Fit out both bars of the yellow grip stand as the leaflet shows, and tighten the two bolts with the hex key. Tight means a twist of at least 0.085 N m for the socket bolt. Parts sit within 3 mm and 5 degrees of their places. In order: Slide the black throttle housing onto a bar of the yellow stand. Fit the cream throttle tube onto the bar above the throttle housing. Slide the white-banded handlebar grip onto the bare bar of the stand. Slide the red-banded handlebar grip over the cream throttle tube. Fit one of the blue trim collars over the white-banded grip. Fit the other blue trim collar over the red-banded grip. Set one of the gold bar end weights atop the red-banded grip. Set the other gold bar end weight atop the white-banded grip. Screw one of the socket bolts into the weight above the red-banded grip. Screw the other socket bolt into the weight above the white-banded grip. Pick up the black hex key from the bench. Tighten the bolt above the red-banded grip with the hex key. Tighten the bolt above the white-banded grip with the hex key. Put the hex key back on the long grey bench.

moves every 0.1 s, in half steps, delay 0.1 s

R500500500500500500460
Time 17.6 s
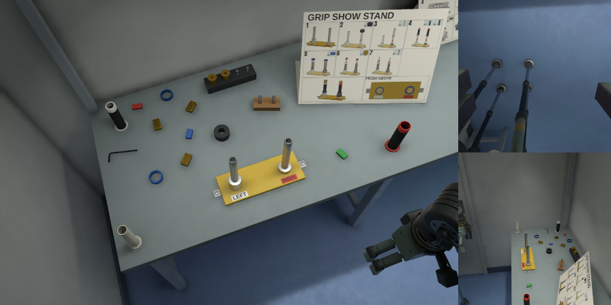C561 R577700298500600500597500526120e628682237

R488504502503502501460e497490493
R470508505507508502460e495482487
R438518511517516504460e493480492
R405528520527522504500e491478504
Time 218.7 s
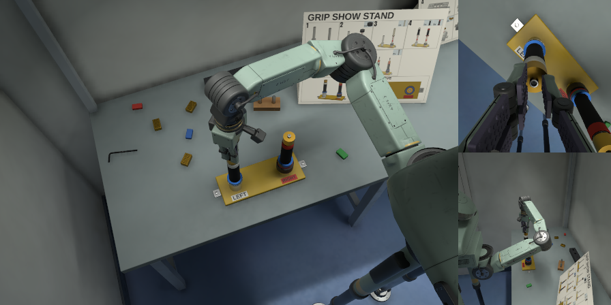C561 R491717370499600500532500595015e565684413

R498500501500416500500
R500500500500492500500
R502502499500568500497
R502502499500610500500
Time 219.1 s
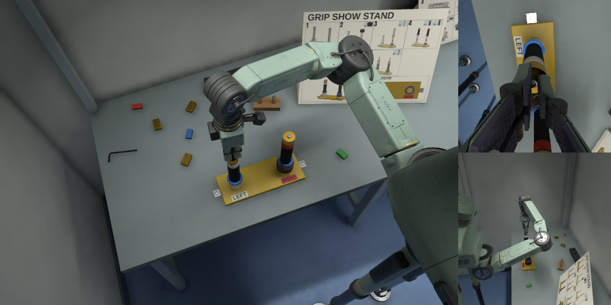C561 R491717370500600500483500598006e564686413

R502502499499616498500
R501502497497618499500
R501502497498618501500
R501502497500618500500e510478494
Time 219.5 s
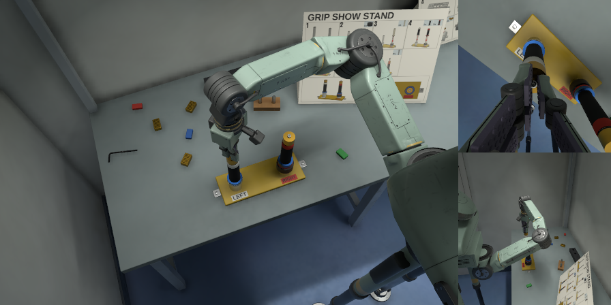C561 R491717370500600500558500581005e568678412

R501502497499618498500e505488496
R501502497497618499500e500498500
R499500498498616501500e499506503
R499500498500616500500e498502501
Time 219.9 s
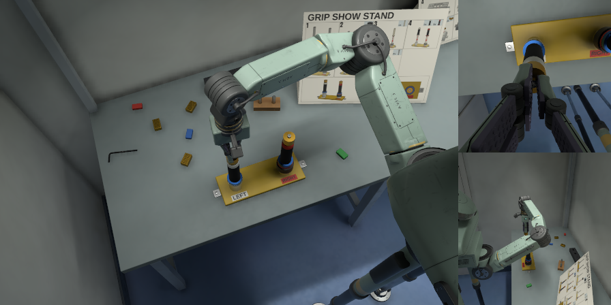C561 R491717370500600500599500510004e570675411

R499500498500616500500e499500498
R499500498500618500500e501496497
R500500500498616501500e499506503
R500500500498616501500e502496499
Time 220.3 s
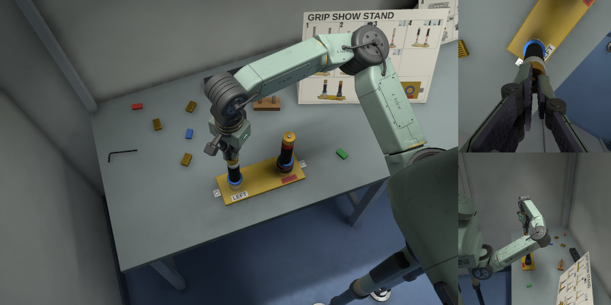C561 R491717369500600500575501434004e569675410

R500500500500618500500e500500500
R500500500500618500500e499498498
R500500500500616500500e496504501
R500500500500616500500e497506503
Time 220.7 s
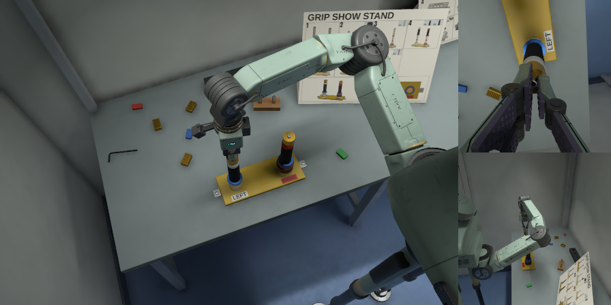C561 R491717369499600500501500400004e569675411

R501500502499616498500e500500500
R501500502497620499500e500500500
R503500501500618500500e502498499
R503500501500618500500e499506503
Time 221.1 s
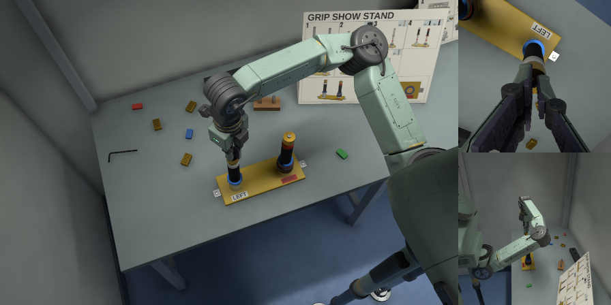C561 R490717369499600500427499432004e569675411

R503500501499618498500e501496497
R503500501499616498500e500500500
R503500501499614498509e503492497
R503500501499608498500
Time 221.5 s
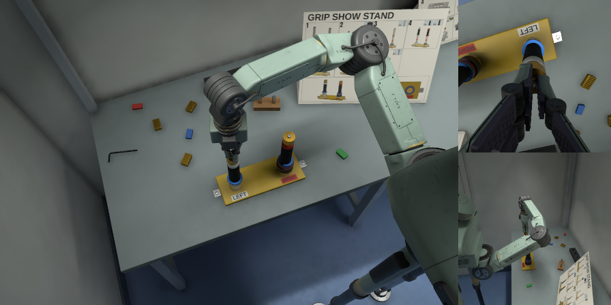C561 R490717369499600500400499507004e569675411

R504500499499590498500
R502502499500554500500
R500500500500522500500
hold
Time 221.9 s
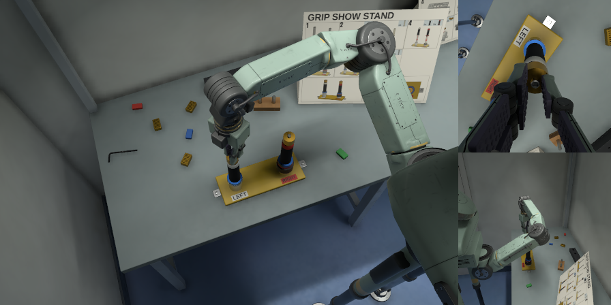C561 R491717369500600500423499564015e571670409

hold
R500500500
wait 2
R500500500500454500500e491524510
R500500500500408500500
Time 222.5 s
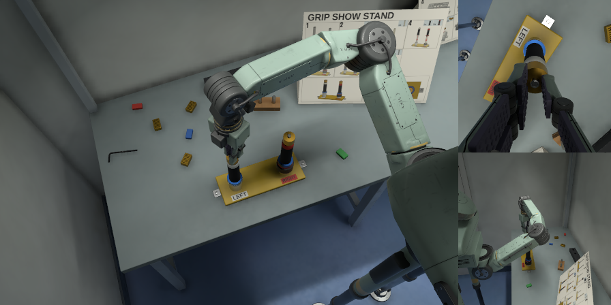C561 R491717369500600500424500565015e571670409

R498500501500384500500
R500500500500382500500
R499500498501384502500e479544512
R499502498501384502500
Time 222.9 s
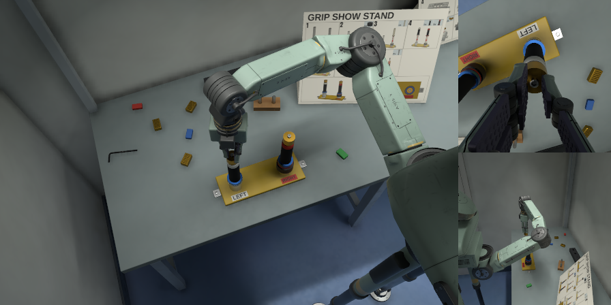C561 R491717369500600500400500499015e568678412

R500502500502382499500e487524505
R502500499502382499500e494508500
R501498497500384500500e502496499
R502500499500384500500e503500501
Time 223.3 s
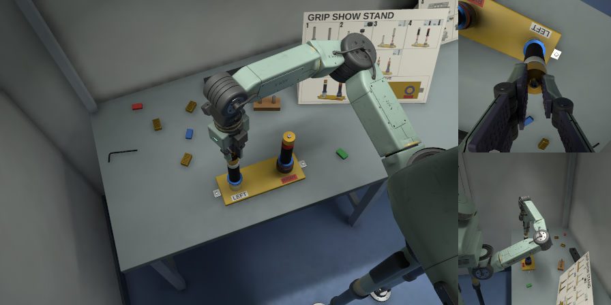C561 R491717369500600500434500425015e565684413

R501500502501384502500e502496499
R500500500501384502500e500500500
R500500500500382500500e502496499
R500500500500382500500e500500500
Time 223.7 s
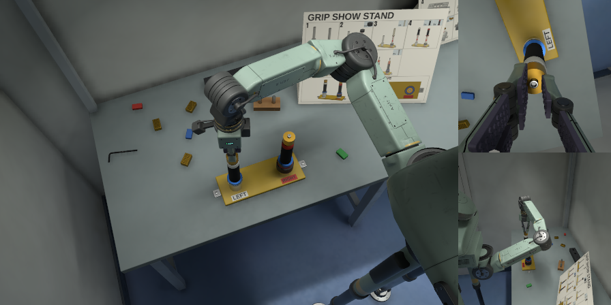C561 R491717369499600500510500400015e565683413

R500500500500382500500e498504501
R502500499501384502500e500500500
R500500500503384501500e498504501
R501500502502382499500e502496499
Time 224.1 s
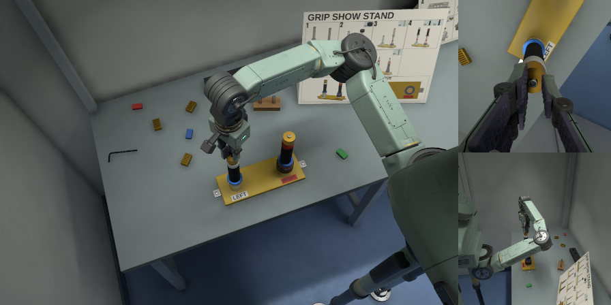C561 R491717369499600500580500440015e565684413

R501500502500382500500e500500500
R501500502500384500500e504496500
R500500500500382500500e498504501
R500500500502382499500e499496498
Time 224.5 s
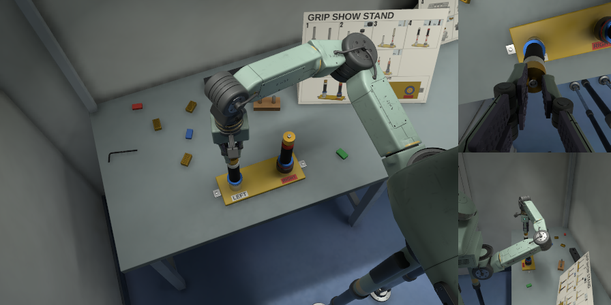C561 R491717369499600500598501519015e566683413

R498500501500380500500
R499500503501380502500e502496499
R498502501500382500500
R500500500502386499492e498504501
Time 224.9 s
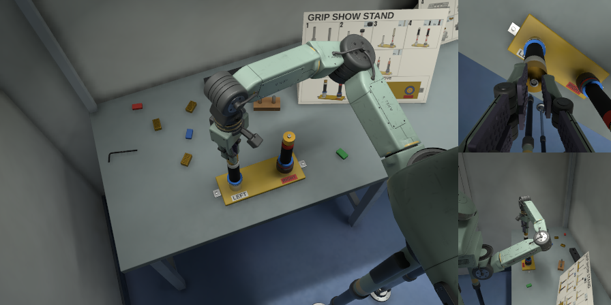C561 R491717370499600500551501586015e565684413

R499500498500394500500
R500500500501418502500
R500500500500490500500
R502500499500566500500e513472495
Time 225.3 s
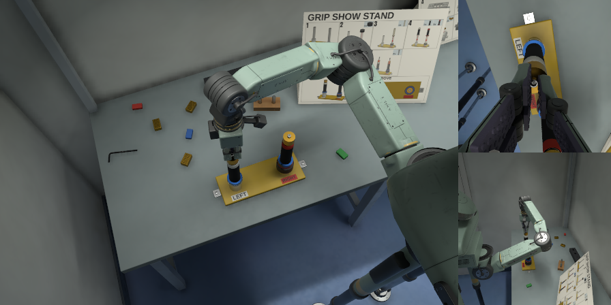C561 R491717370499600500482500598006e564687414

R502500499500610500500
R502500499500618500500
R501500497497618499500
R501500497497616499500
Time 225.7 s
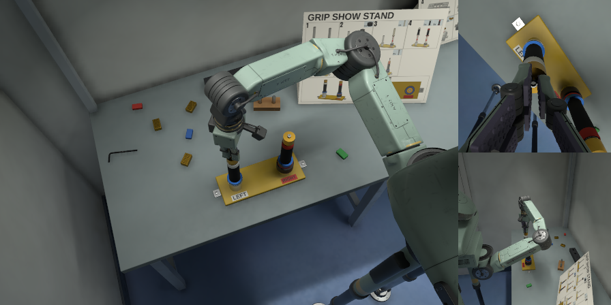C561 R491717370499600501542500591006e567680412

R501500497498618501500e509480495
R501500497500616500500
R501500497499616498500e500498500
R501500497499616498500e498502501
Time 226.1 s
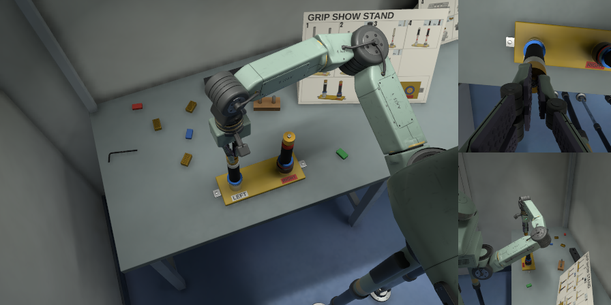C561 R491717370499600500595501530005e570675411

R499500498498616501500e497508503
R499500498500616500500e502498499
R499500498500618500500e500502500
R500500500499616498500e498504501
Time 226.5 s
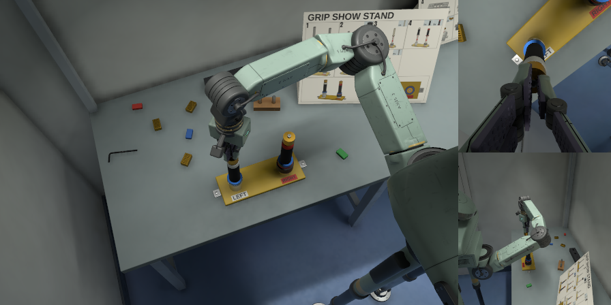C561 R491717369499600500587501450005e569675411

R500500500498616501500e500502500
R500500500498618501500e500500500
R500500500500618500500e502496499
R500500500499616498500e496504501
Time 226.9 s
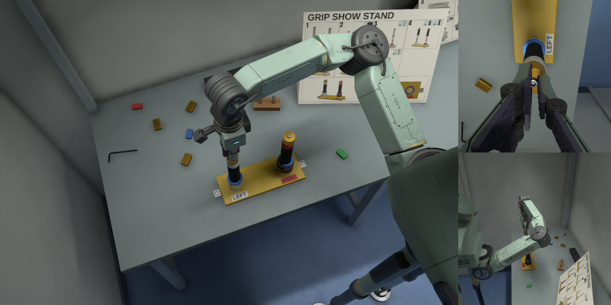C561 R491717369499600500522500402005e569675411

R500500500499618498500e501496497
R500500500500616500500e500502500
R501500502500620500500e500500500
R501500502499616498500e499504503
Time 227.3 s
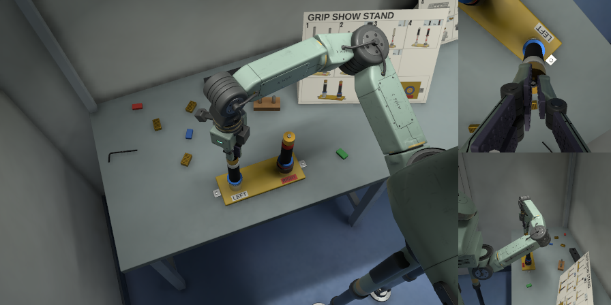C561 R490717369499600500442500418005e569675410

R503500501497618499500e502496499
R503500501500618500500e503500501
R503500501500618500500e504496499
R503500501499616498509e500500500
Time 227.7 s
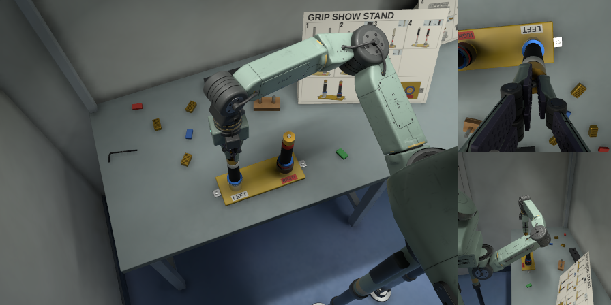C561 R490717369499600500401499487006e569675411

R502500499497606499500
R502500499499588498500e508480493
R501500502500556500500
hold
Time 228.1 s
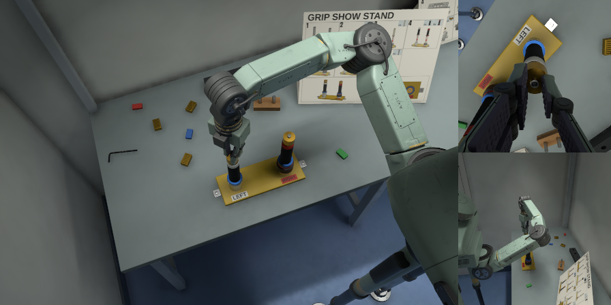C561 R491717369499600500418500557015e570672410

R501502502500504500500
R500500500
R500498500500500500510
R500486500500498500500
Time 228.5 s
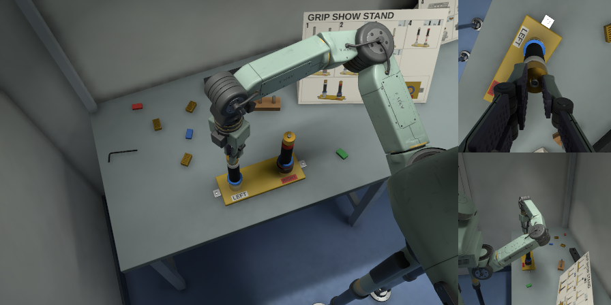C561 R491717370499600500425499566015e571671409

R500470500500494500500
R499446498500480500493
R498430501500464500500
R495430510500446500500
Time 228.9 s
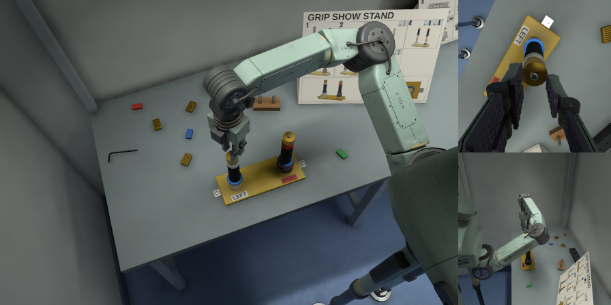C561 R491711369499600500421499561024e570670408

R490444523500434500500
R483468543500428500500e475524503
R476486559500428500500e473534508
R473498568500428500500
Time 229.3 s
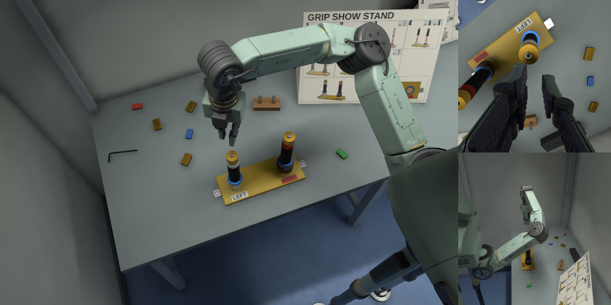C561 R489699374499600499402500521016e567670407

R473500573502428499500
R472502576502426499500
R470502576502426499500
R471502574501426502500
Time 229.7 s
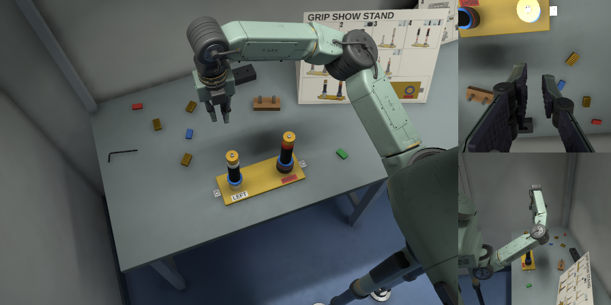C561 R483698389500600499405500470016e562676408

R471502574501426502500e482504492
R471502574503428501500e480494486
R469500574503428501500e476492482
R470500576501428502500e470494477
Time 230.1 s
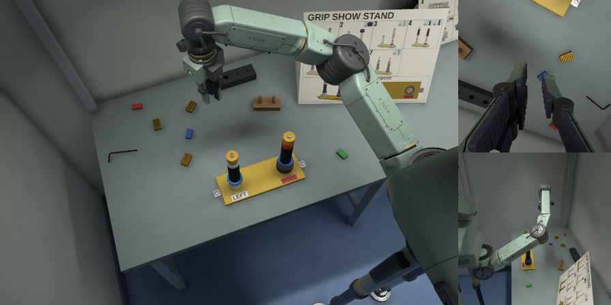C561 R477699404501600499433500426016e558678406

R470500576501426502500e463496471
R470500572503428501500e456496464
R472500567503434501500e451496457
R478500554503448501500
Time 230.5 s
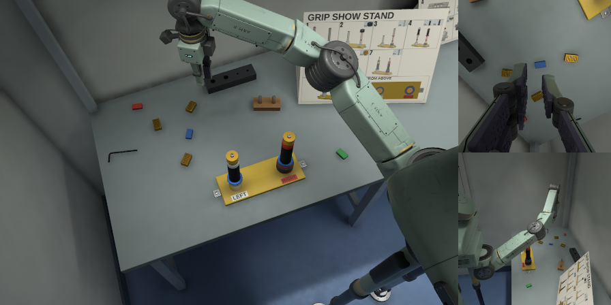C561 R472699420501600499478499403016e550677401

R485500534503468501500
R492498518503482501500
hold
hold
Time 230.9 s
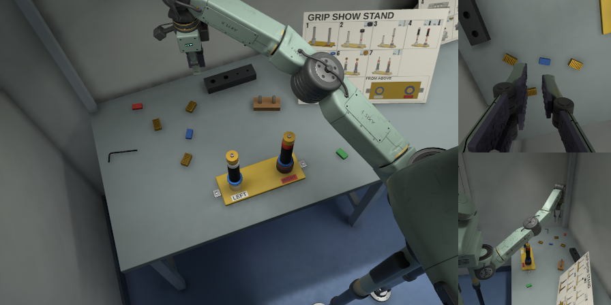C561 R469699427501600499505499400016e542677393

hold
hold
hold
R498500501
hold
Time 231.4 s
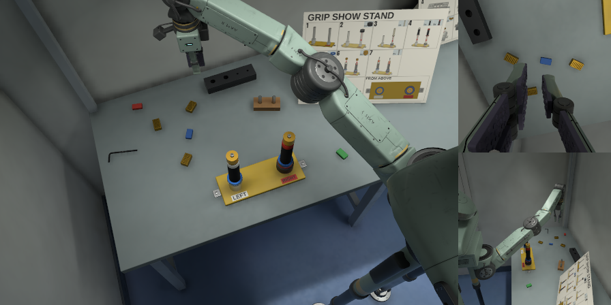C561 R468699428501600500505500400016e542677393

hold
hold
hold
B500503500
B500507500
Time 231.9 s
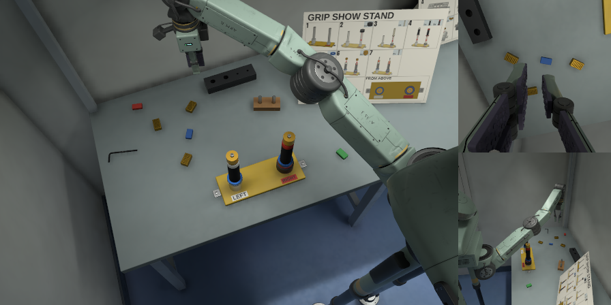C561 R468699428501600500505500400016e541677393

B500513500
R497500499 B500518500
B499524499
B499529499
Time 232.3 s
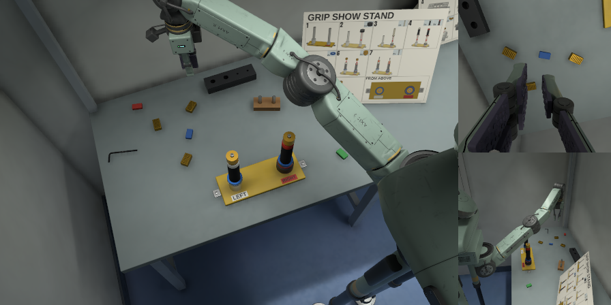C561 R463699426501600500505500400016e537677391

B499533500
B500536500
B500538499
B500542499
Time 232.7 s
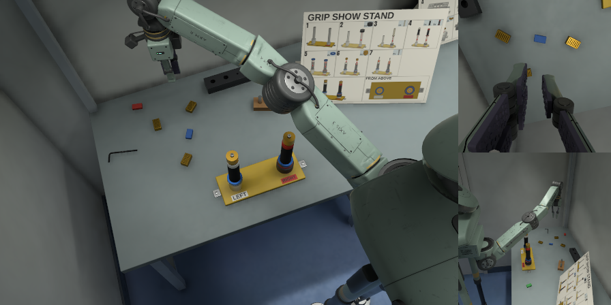C561 R450699421501600500505500400016e525676387

B499543500
B499544500
B499545499
B499545499
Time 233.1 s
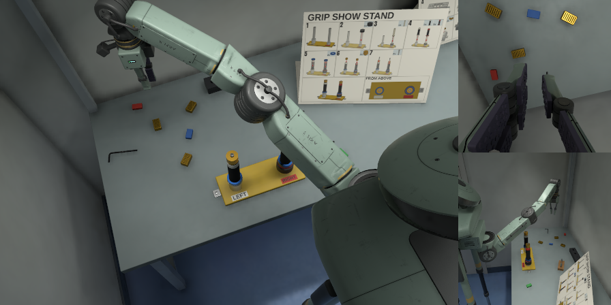C561 R433699416501600500505500400016e508676381

B499544499
B499543499
B500541500
B500537500
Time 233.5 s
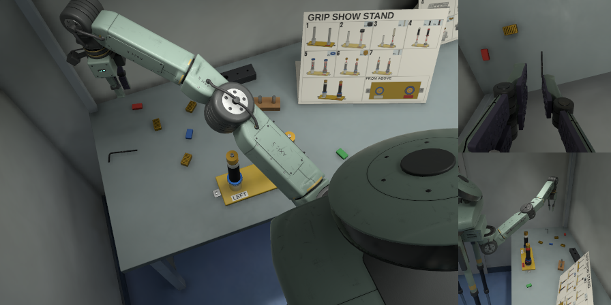C561 R417699410501600500504500400016e491676375

B500534500
B499530499
B499525500
B499521499
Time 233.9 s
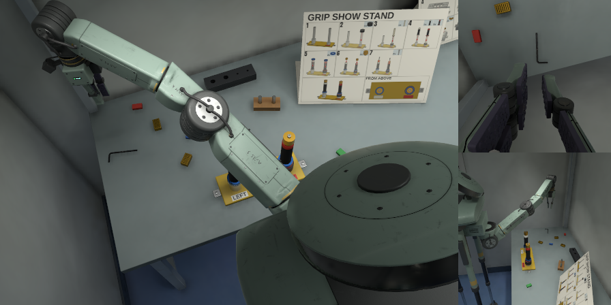C561 R404699405501600500504500400016e478676370

B500516500
B500511500
hold
hold
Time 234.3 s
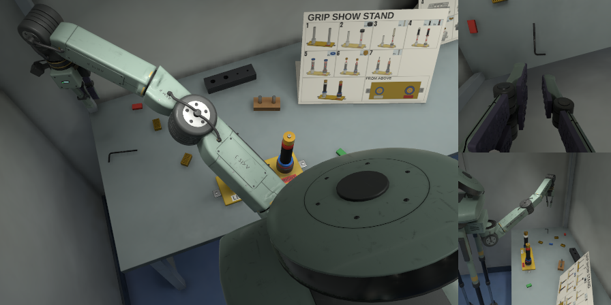C561 R398699404501600500504500400016e471676368

hold
R502518499500508496500
R503544497502520489500
R507582497503536480500e500530517
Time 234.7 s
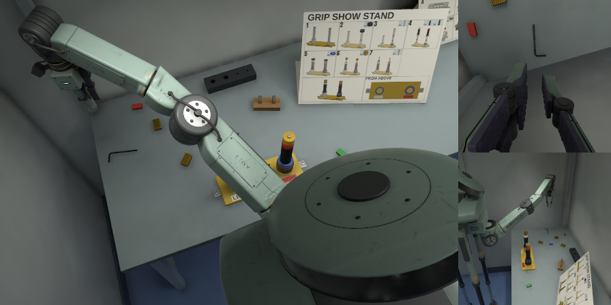C561 R399701403503600500501500400016e471677368

R511614496502548473500e493540516
R510630494500550472500
R508630493498540477500
R501620497500512494500
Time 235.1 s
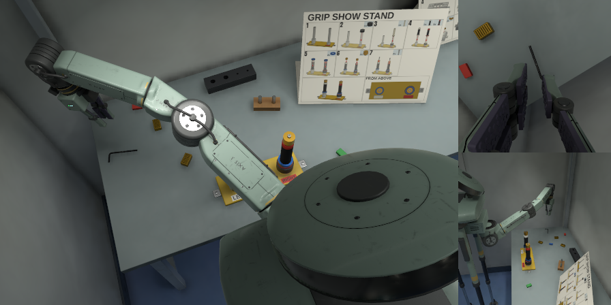C561 R400724402520598497470504405016e470685371

R497608503501480513500
R491598505500456528500
R487586505498446533500
R488562502498452529500
